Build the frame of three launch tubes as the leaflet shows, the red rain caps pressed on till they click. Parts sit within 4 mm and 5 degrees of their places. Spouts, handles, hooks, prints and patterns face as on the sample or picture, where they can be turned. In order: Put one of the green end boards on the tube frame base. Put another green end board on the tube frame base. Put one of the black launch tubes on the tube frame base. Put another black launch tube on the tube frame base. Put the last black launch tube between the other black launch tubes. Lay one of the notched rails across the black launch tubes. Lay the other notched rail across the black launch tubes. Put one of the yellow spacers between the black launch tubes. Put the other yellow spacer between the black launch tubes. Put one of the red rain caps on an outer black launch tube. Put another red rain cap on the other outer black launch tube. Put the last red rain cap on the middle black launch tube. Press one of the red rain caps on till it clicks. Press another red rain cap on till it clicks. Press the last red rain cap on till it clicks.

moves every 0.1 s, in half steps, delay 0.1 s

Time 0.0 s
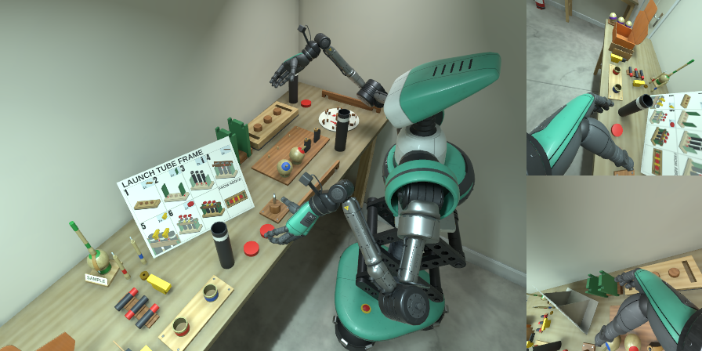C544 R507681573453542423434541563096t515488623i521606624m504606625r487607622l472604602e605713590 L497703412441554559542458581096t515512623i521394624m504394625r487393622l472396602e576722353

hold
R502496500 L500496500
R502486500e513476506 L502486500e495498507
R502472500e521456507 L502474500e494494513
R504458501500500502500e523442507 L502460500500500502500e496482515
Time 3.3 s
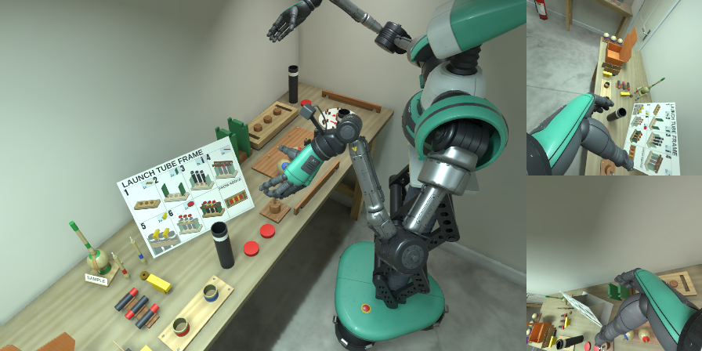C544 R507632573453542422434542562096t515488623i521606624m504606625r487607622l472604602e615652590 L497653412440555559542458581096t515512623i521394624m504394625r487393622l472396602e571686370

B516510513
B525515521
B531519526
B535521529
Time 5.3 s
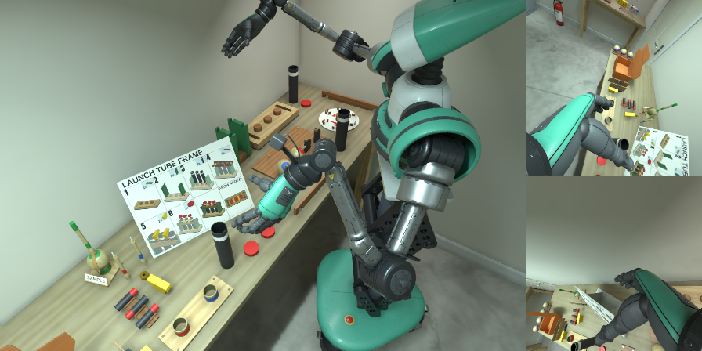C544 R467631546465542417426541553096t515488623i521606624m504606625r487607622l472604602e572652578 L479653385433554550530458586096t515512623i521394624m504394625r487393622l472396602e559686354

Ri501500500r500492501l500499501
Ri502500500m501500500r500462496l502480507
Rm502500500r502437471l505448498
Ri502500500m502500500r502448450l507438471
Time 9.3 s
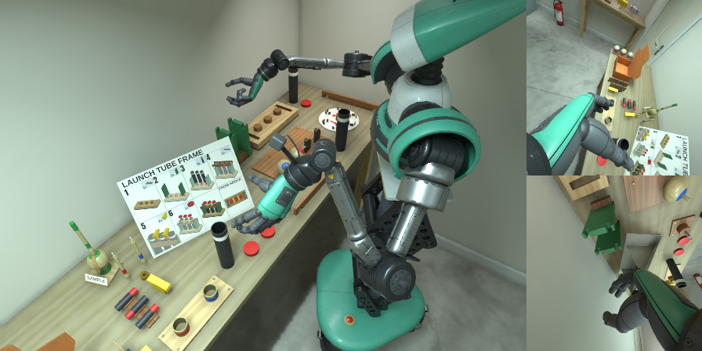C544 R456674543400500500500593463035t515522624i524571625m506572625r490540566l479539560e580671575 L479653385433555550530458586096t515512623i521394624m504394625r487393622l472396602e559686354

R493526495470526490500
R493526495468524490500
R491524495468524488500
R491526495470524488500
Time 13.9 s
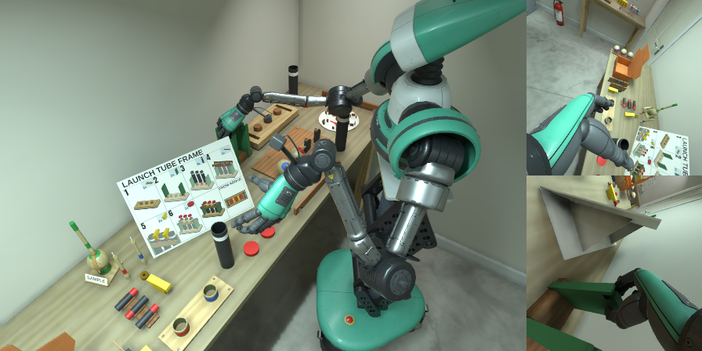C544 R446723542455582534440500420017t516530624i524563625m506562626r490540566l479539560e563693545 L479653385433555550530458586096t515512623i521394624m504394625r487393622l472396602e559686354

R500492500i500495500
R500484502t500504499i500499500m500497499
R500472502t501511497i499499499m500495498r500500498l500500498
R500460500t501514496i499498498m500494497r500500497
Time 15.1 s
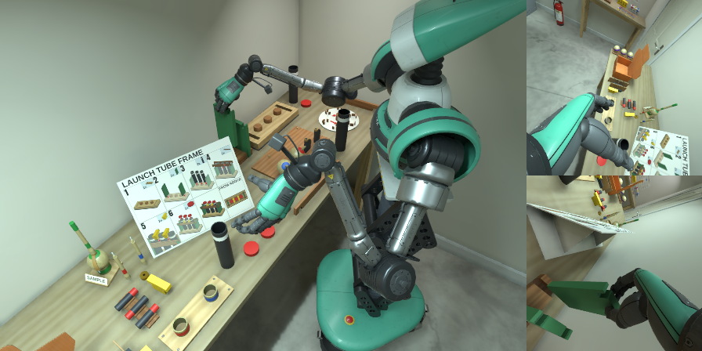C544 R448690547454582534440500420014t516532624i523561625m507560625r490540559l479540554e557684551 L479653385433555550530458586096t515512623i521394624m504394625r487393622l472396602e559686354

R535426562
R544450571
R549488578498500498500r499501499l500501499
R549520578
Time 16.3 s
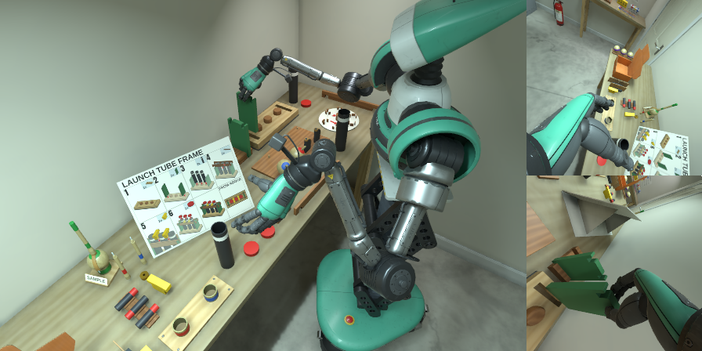C544 R468704580455583534439500420014t516532624i523561625m507560625r490543556l478542551e577689561 L479653385433555550530458586096t515512623i521394624m504394625r487393622l472396602e559686354

R502528502
hold
hold
hold
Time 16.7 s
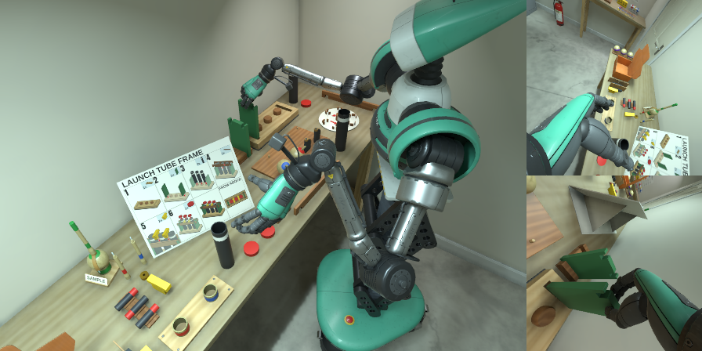C544 R468712581455583534439500421014t516532624i523561625m507560625r490543556l478542551e579690560 L479653385433555550530458586096t515512623i521394624m504394625r487393622l472396602e559686354

hold
hold
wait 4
R500496498500500498500
R500494498498498498500
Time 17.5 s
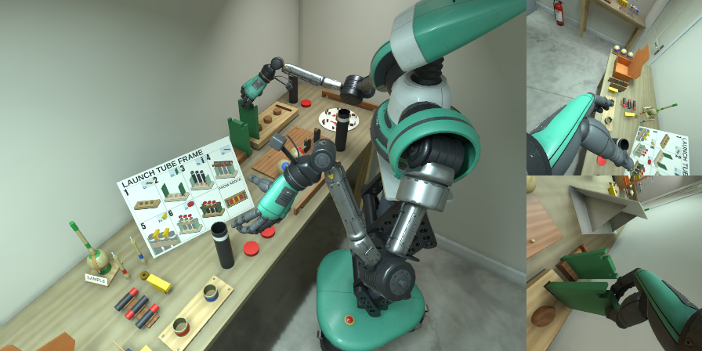C544 R468712581455583534439500421014t516532624i523561625m507560625r490543556l478542551e579690560 L479653385433555550530458586096t515512623i521394624m504394625r487393622l472396602e559686354

R500492498497496496500
R500492500499494496500
R500498500500496498500i500496499m499493497
R502504500
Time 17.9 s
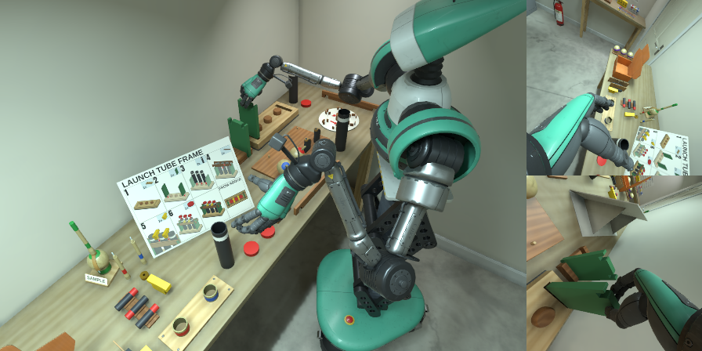C544 R468711581456584532441501419014t516532624i523561625m507560625r490543556l478542551e577689561 L479653385433555550530458586096t515512623i521394624m504394625r487393622l472396602e559686354

R502510500
R500512500
R500514498
R500510498
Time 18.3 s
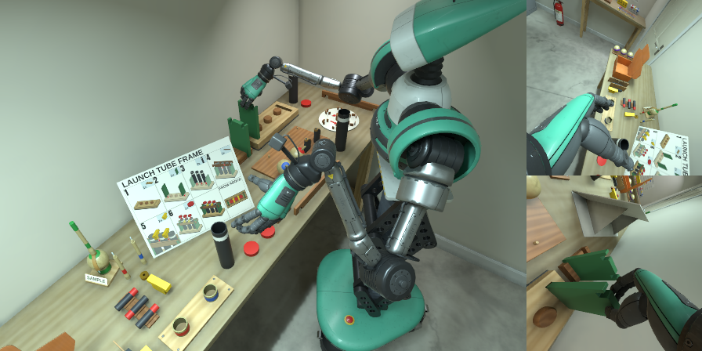C544 R468713581456584532442501419014t516532624i524561625m506560625r490543556l478542551e577689561 L479653385433555550530458586096t515512623i521394624m504394625r487393622l472396602e559686354

hold
R502500500
hold
hold
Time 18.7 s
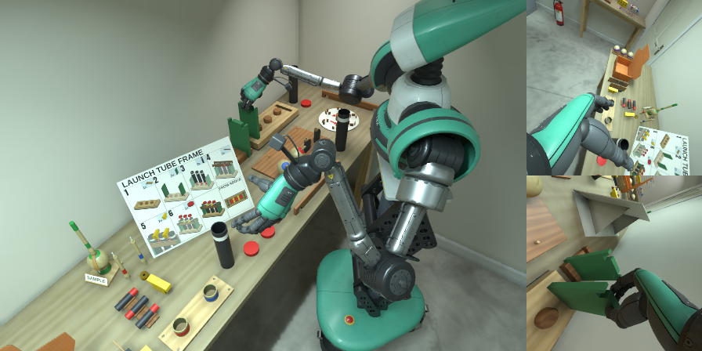C544 R468714581456584532442501419014t516532624i524561625m506560625r490543556l478542551e577690560 L479653385433555550530458586096t515512623i521394624m504394625r487393622l472396602e559686354

hold
R500498500
hold
R500504500
R500508500
R502514500500500498500
R502516500
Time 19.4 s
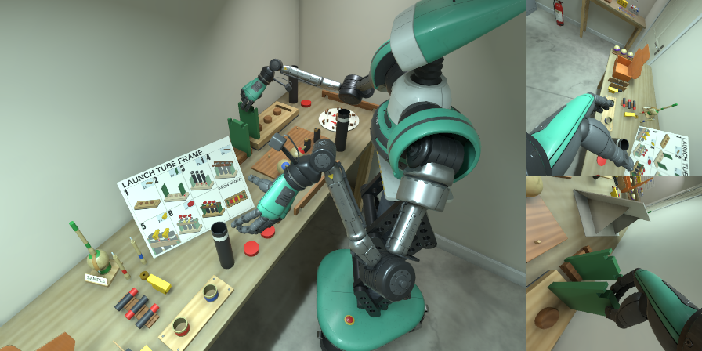C544 R468715581456584532442501419014t516532624i524561625m506560625r490543556l478542551e577690560 L479653385433555550530458586096t515512623i521394624m504394625r487393622l472396602e559686354

R500516500498498498500
R500514500498498498500t500508498i500497499m500494498
R500508500t500503499i500499499m500498499
Rt500499500i500501500m500501500
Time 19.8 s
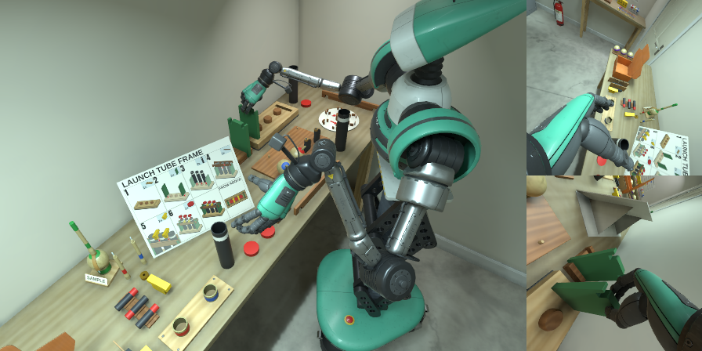C544 R468719581457585531443500418014t516532624i524561625m506560625r490543556l478542551e577690560 L479653385433555550530458586096t515512623i521394624m504394625r487393622l472396602e559686354

Rt500499500i500502500m500502500
Rt500499500i500502500m500502500
R500490500t500498500i500503500m500502500
R500478500t500495500i500505500m500507500r500499501l500499501
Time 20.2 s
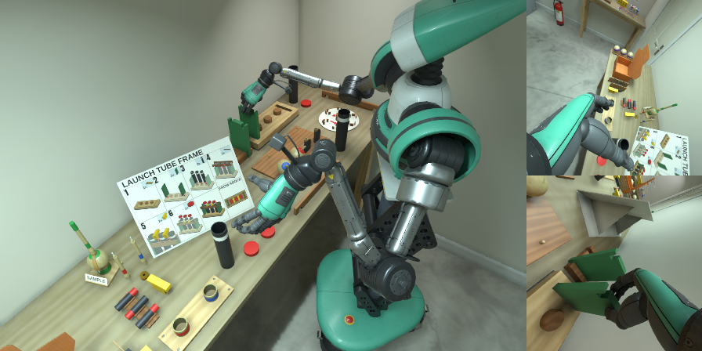C544 R468719581457585531443501418018t516530624i524563625m506562626r490543556l478542551e577690560 L479653385433554550530458586096t515512623i521394624m504394625r487393622l472396602e559686354

R497462494500500498500t500495500r500500503e490494501
R492456485t500498500i500502501m500503500r500499504l501498505e484492498
R481456464499500496500t500496500i500505501m500504500r500498507l501499504
R470466444499502496500l501498504
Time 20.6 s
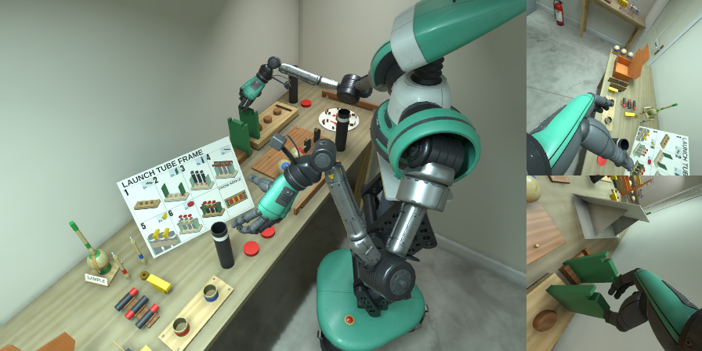C544 R467712579458586530442501418028t515525624i524568625m507568626r490542559l478540554e575689560 L479653385433555550530458586096t515512623i521394624m504394625r487393622l472396602e559686354

R465484424502502500500r500500503l501499503
R464500416503504504500r500500502
R471510425503504508500r500500502l500500502
R480512446502502512500
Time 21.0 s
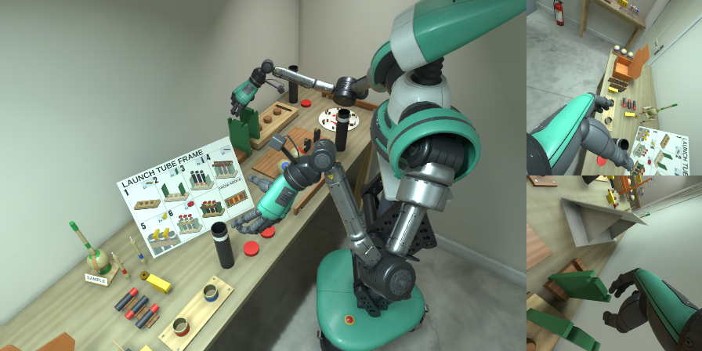C544 R460709563459585532441502420034t515522624i524572626m507571626r490541564l479539558e570690556 L479653385433555550530458586096t515512623i521394624m504394625r487393622l472396602e559686354

R492510473r500499501l500500501
R499504490501500504500l500501501
hold
hold
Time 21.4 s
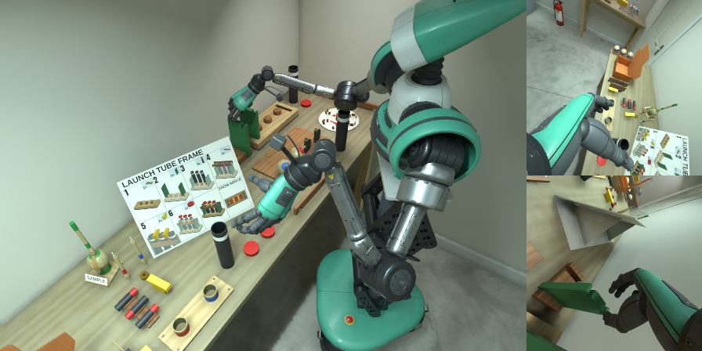C544 R458711558455583534440500420035t515522624i524572626m507571626r490540566l478539559e571692553 L479653385433554550530458586096t515512623i521394624m504394625r487393622l472396602e559686354

hold
R500506502
R500514502
R500522502500502500500
R500526500
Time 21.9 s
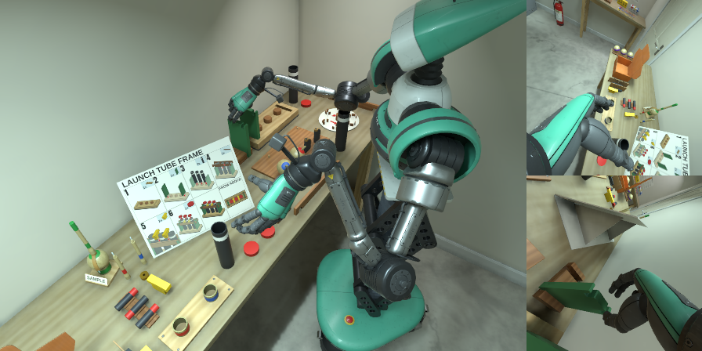C544 R458713558455583533440500420035t515522624i524572626m507571626r490540566l478539559e571693553 L479653385433554550530458586096t515512623i521394624m504394625r487393622l472396602e559686354

R500530500
R500530500
R500530500
R500528500t500502500i500495500m500497500
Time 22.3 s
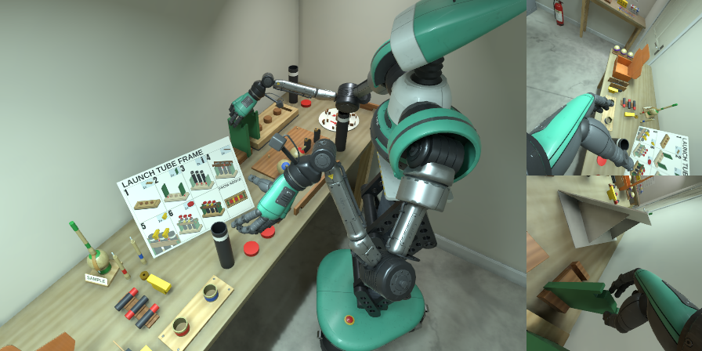C544 R458719559455583534439500420035t515522624i524572626m507571626r490540566l478539559e572694552 L479653385433555550530458586096t515512623i521394624m504394625r487393622l472396602e559686354

R500522500t500505500i500493500m500494500
R500514500i500493500
R500506500t500504500i500493499m500494499
Rt500504500i500493499m500494499
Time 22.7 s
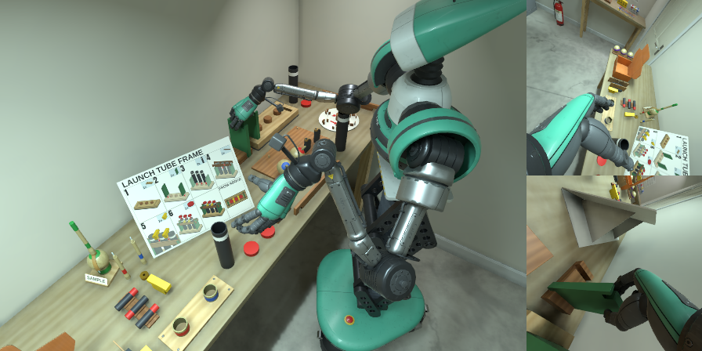C544 R458723559455583534440500420024t515526624i524565626m507566626r490540566l478539559e573695551 L479653385433555550530458586096t515512623i521394624m504394625r487393622l472396602e559686354

Ri500494500m500495500
Rt500504500i500495500m500496500
Rt500499500i499501500m500496500
Rm500495500
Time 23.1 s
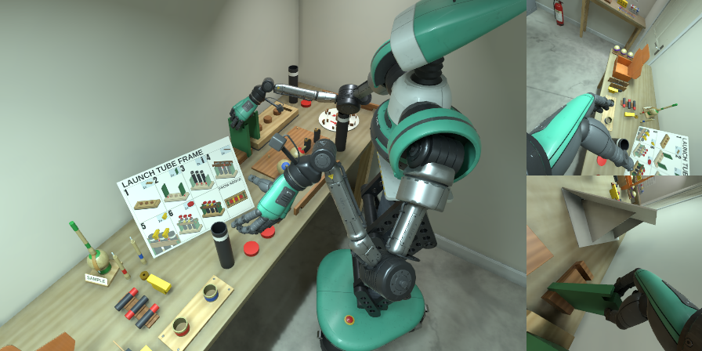C544 R458723558455583534440500420016t515529625i524559626m507560625r490540566l478539559e573695551 L479653385433554550530458586096t515512623i521394624m504394625r487393622l472396602e559686354

R500492500t500503500i499498500m499500500
R500484500t500509498i500495499m500500499r500500499l501500499
R500472500t500513497i500493498m500498498r500500497l501500497
R500462500t500513496i499493497m500495497
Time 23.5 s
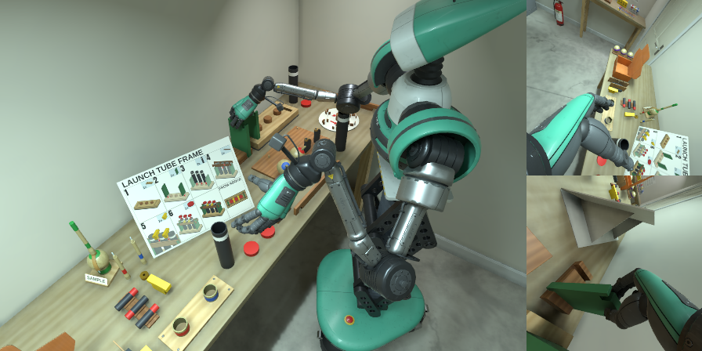C544 R458721558455583534439500420015t516530625i524559626m506560625r490540565l479539559e573695551 L479653385433555550530458586096t515512623i521394624m504394625r487393622l472396602e559686354

R500446502r500500497l501500497
R503430504i498493498m499494498r500500497e487488508
R505414507l500500498
R508402511r500500497l500500498
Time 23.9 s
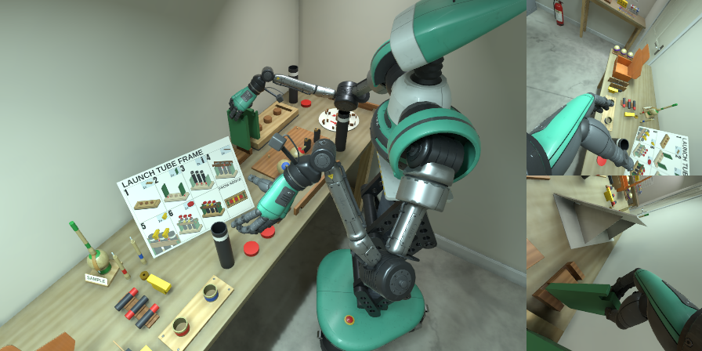C544 R458709559455583534440500420014t515530624i524559626m506559625r490540561l479539555e571693553 L479653385433555550530458586096t515512623i521394624m504394625r487393622l472396602e559686354

R511394521
R516394530m500495498r500501497l500501498
R522398541
R527406551
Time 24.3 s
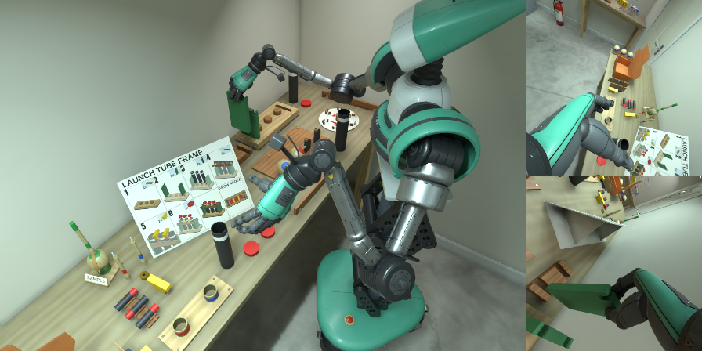C544 R461688564455583534440500420014t515530624i523559626m506559625r490540558l479540553e568687558 L479653385433555550530458586096t515512623i521394624m504394625r487393622l472396602e559686354

R535418564r499501499l500501499
R541436573
R548460584e520480527
R555484589i499492497r500501499l500501499e530490524
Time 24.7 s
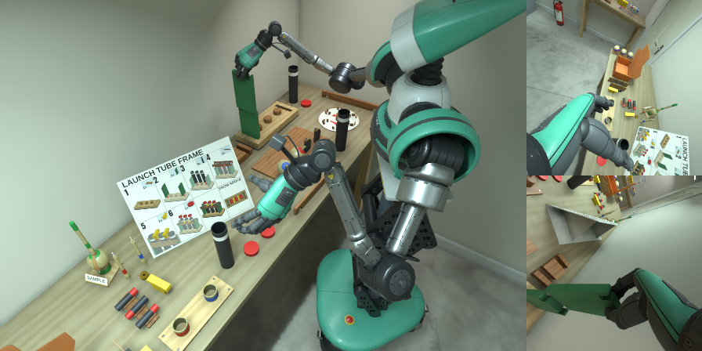C544 R468673577455583534439500420014t515530624i523559626m506559625r490541557l478541552e568679565 L479653385433555550530458586096t515512623i521394624m504394625r487393622l472396602e559686354

R559508591
R559524589
R558536585
R558544583
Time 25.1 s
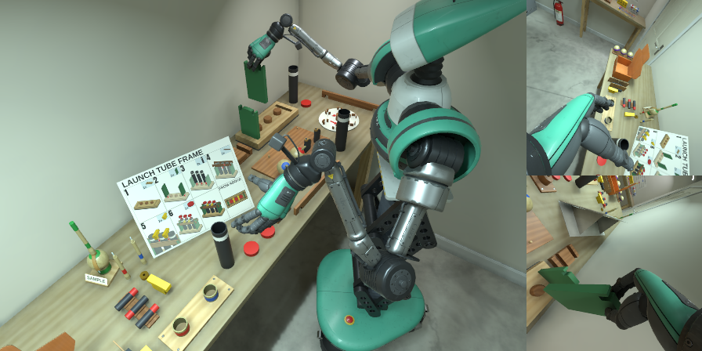C544 R482677598455583534440499420013t515530624i524558625m506559625r490542556l478542551e578678570 L479653385433554550530458586096t515512623i521394624m504394625r487393622l472396602e559686354

R558550581
R560554578e533510503
R559558576500502498500
R557560575
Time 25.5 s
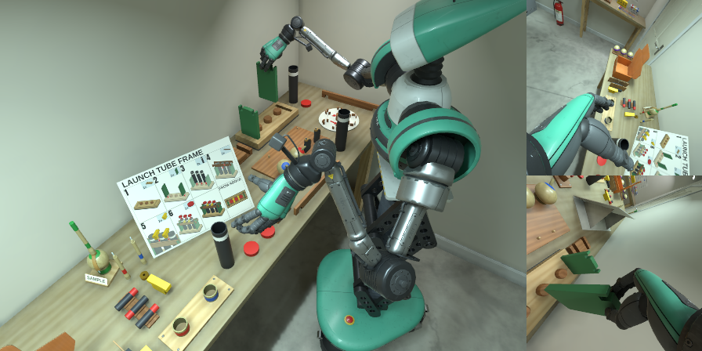C544 R493686612455583534440499420013t515530624i524558625m506559625r490542556l478542551e584680571 L479653385433554550530458586096t515512623i521394624m504394625r487393622l472396602e559686354

R555564573
R552566569
R547568560t502512497i499493498r500501499
R540568551502502500500
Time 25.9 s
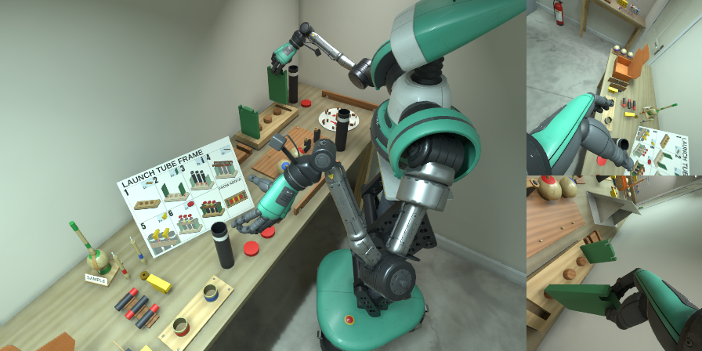C544 R504700627456583533439499421013t515530624i524558625m506559625r490542556l478542551e589680572 L479653385433554550530458586096t515512623i521394624m504394625r487393622l472396602e559686354

R529558536
R519542524
R510520511
hold
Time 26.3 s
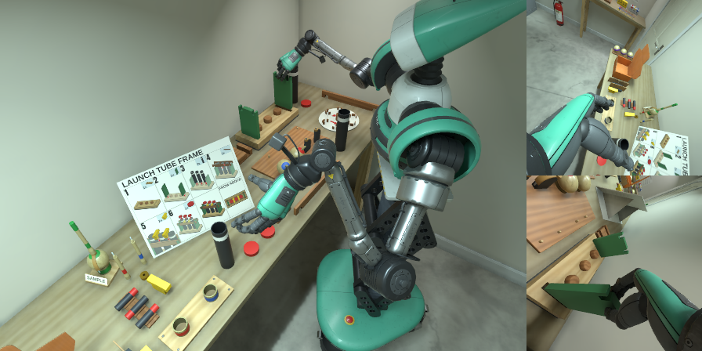C544 R509711634456583534439500421014t516530624i524558626m506559625r490543555l478542551e591680573 L479653385433555550530458586096t515512623i521394624m504394625r487393622l472396602e559686354

hold
R500498498
hold
hold
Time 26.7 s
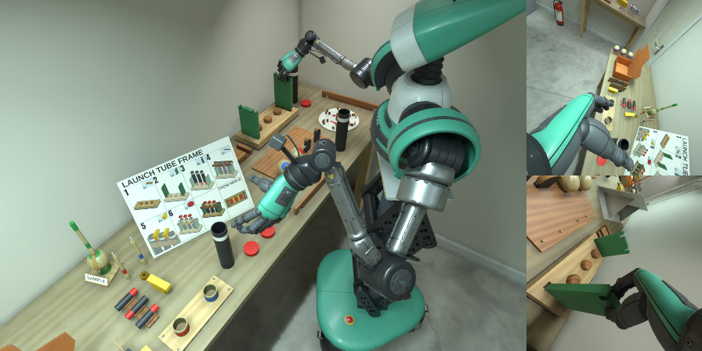C544 R509712634456583534439500421014t516530624i524558626m506559625r490543555l478542551e591680573 L479653385433555550530458586096t515512623i521394624m504394625r487393622l472396602e559686354

hold
hold
hold
hold
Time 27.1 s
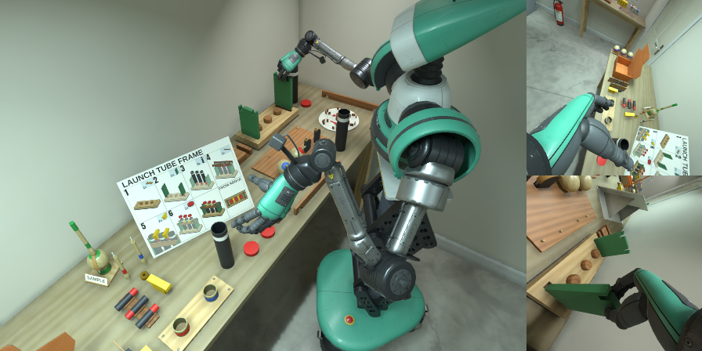C544 R509712634456583534439500421014t516530624i524558626m506559625r490543555l478542551e591680573 L479653385433555550530458586096t515512623i521394624m504394625r487393622l472396602e559686354

hold
R500496500
hold
hold
hold
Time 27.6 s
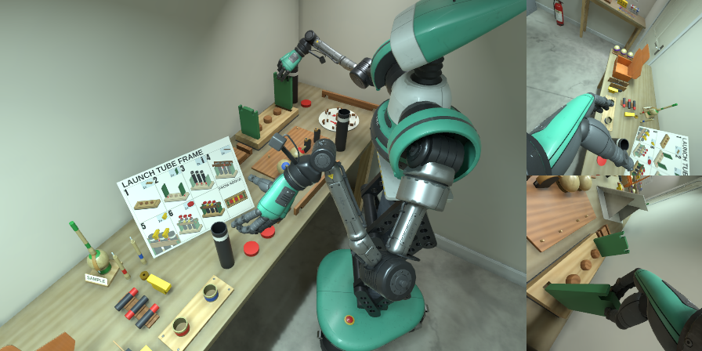C544 R509712634456583534439500421014t516530624i524558626m506559625r490543555l478542551e591680573 L479653385433555550530458586096t515512623i521394624m504394625r487393622l472396602e559686354

R502500498500500502500i498492497
R501502496499500506500
R501504496499500506500
R501508496499500504500
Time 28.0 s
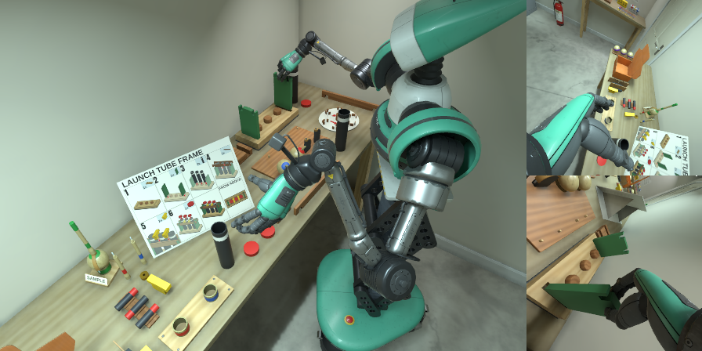C544 R509712634454582534439498421014t516530624i524558626m506559625r490543555l478542551e591680572 L479653385433555550530458586096t515512623i521394624m504394625r487393622l472396602e559686354

R502510498e497510492
R500512498500500502500
R500514500
R502520498
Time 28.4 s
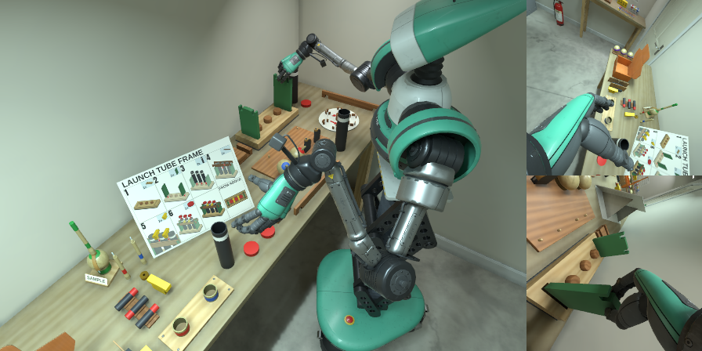C544 R509714634452581534439497421013t515530624i524558625m506559625r490543555l478542551e591682571 L479653385433555550530458586096t515512623i521394624m504394625r487393622l472396602e559686354

R502522498
R502520500
R502514500
hold
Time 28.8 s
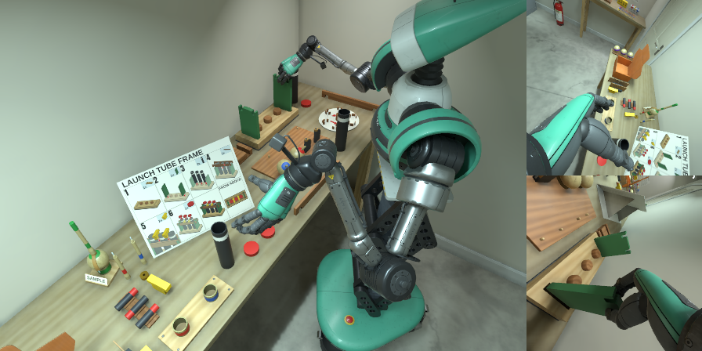C544 R510716634452581534439497421013t514530624i523558625m506558625r490543555l478542551e591683571 L479653385433554550530458586096t515512623i521394624m504394625r487393622l472396602e559686354

hold
R500510500
Rt504512497
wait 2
R500498500
R500488498
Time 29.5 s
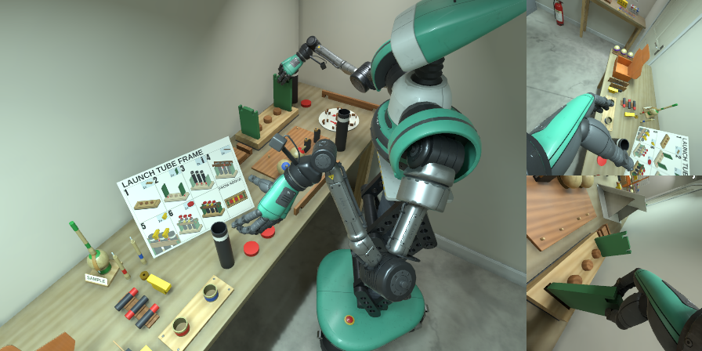C544 R509716634452581534439497421013t514530624i523558625m506558625r490543555l478542551e591683571 L479653385433554550530458586096t515512623i521394624m504394625r487393622l472396602e559686354

R500480498500500500500
R500476500500500502500
R500482500
hold
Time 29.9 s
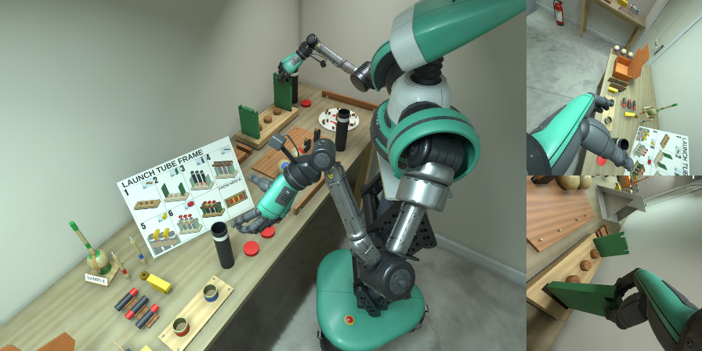C544 R509713634452581534439497421014t516529624i524558625m506558625r490543555l478542551e592682571 L479653385433555550530458586096t515512623i521394624m504394625r487393622l472396602e559686354

hold
R500498500
hold
hold
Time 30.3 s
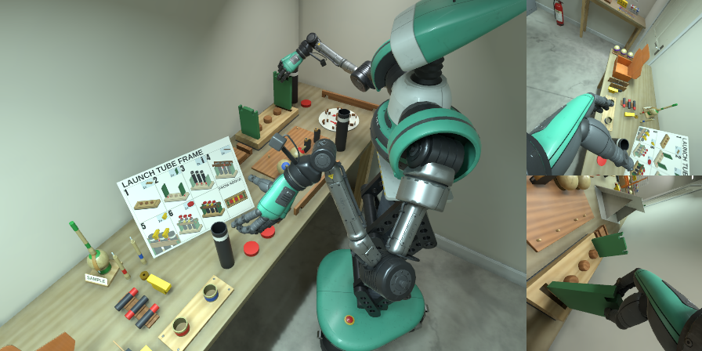C544 R509712634452581534439497421014t516529624i524558625m506558625r490543555l478542551e591682571 L479653385433555550530458586096t515512623i521394624m504394625r487393622l472396602e559686354

hold
R502500498502498500500
R504502497506498499500
R503504495506498497500
